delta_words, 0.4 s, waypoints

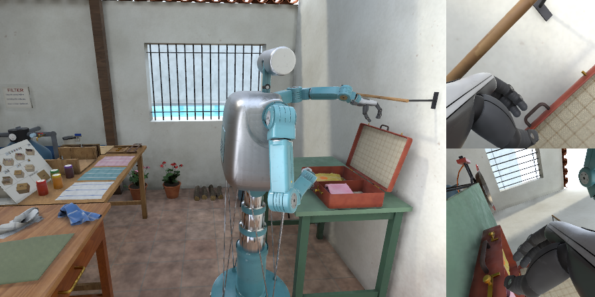R 472 554 1300, 53 71 46, -2 -53 85, 26, tips 15 27 124, 21 67 125, 4 67 125. L 847 239 1467, 40 92 0, -92 40 -1, 34, tips 15 -23 124, 21 -71 125, 4 -71 125. Base. Camera 682, 0 27 96, 100 0 0

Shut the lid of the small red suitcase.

R left 7 down 9 away 3 tipaway 2 ccw 1 tipright 4 close 1t500500500i500501501 L right 25 up 18 away 2 ccw 4 tipright 3 open 1t500500500i500500500m500500500
